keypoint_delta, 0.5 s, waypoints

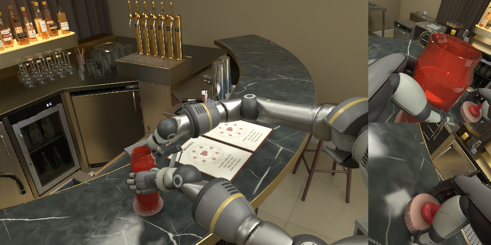R -175 669 837, 0 100 0, -98 0 22, 63, tips 13 3 104, 18 78 105, 4 79 105, -10 78 102, -23 78 90. L -145 558 674, -20 54 82, 97 0 24, 69, tips 13 2 104, 18 -80 105, 3 -79 105, -10 -78 102, -23 -80 90. Camera 1786, -2 50 87, 100 5 0

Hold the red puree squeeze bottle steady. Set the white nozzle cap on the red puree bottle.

R500497500484500504517500496t501524498i499489501m500494500r500495500l500498501 L500500500484500496518499504t500476500i500512501m500505500r500503500l500504502
